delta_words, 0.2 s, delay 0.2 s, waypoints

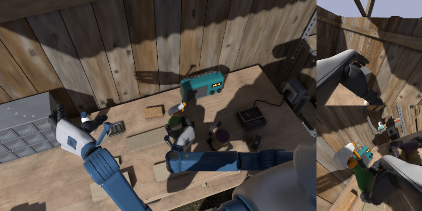R 39 1235 723, -37 44 82, 91 0 42, 73, tips 21 19 177, 29 113 178, 5 115 178, -18 109 173, -39 111 155. L -320 795 514, -3 52 85, 96 25 -12, 136, tips 21 15 175, 30 -148 177, 6 -149 178, -18 -150 173, -40 -147 146. Camera 2219, -4 83 56, 100 5 0

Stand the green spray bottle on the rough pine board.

R down 5 near 2 cw 2 close 14t503532494i500482498m500489498r500497499l500500500 L right 0 tipaway 0
